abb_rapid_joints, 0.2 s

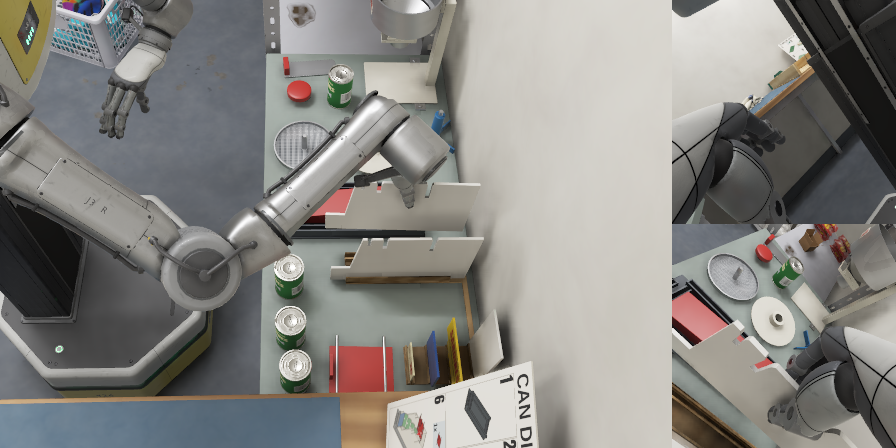R joints 46 30 -37 84 64 -79 -54, 708 -156 180, 22 -21 -95, -2 97 -22, 1, tips 17 42 134, 26 60 135, 7 58 135, -11 47 60. L joints -12 44 -40 136 83 -68 -72, 173 88 89, -19 -41 -89, 36 82 -45, 104, tips 9 10 133, 25 -112 135, 7 -113 135, -11 -113 131. Torso joints 819. Base. Camera 508 -772 1188, 6 49 -87, 100 -3 5
T_ROB_R: MoveAbsJ [46.4,30.4,-37.2,84.4,63.6,-79.1,-53.7], vmax, fine, tool0;
T_ROB_R: g_MoveTo 0.6;
T_ROB_R: Set_thumb [17.1,41.8,134.5];
T_ROB_R: Set_index [25.6,59.6,135.2];
T_ROB_R: Set_middle [6.7,57.6,135.1];
T_ROB_R: Set_ring [-10.8,46.9,60.1];
T_ROB_L: MoveAbsJ [-11.7,43.8,-39.8,135.6,82.5,-68.0,-71.6], vmax, fine, tool0;
T_ROB_L: g_MoveTo 103.7;
T_ROB_L: Set_thumb [8.8,10.0,133.1];
T_ROB_L: Set_index [24.9,-112.5,134.8];
T_ROB_L: Set_middle [6.5,-112.7,135.3];
T_ROB_L: Set_ring [-11.3,-113.3,131.3];
Set_torso [818.7];
Set_base [0.0,0.0,0.0];

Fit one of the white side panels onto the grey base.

T_ROB_R: MoveAbsJ [46.9,27.8,-38.6,89.1,62.0,-80.9,-48.3], vmax, fine, tool0;
T_ROB_R: g_MoveTo 0.0;
T_ROB_R: Set_thumb [18.5,58.4,129.0];
T_ROB_R: Set_index [23.9,52.5,132.5];
T_ROB_R: Set_middle [6.1,50.4,131.4];
T_ROB_L: Set_middle [6.5,-112.6,135.3];
T_ROB_L: Set_ring [-11.4,-113.3,131.3];
Set_base [-0.1,0.1,0.0];
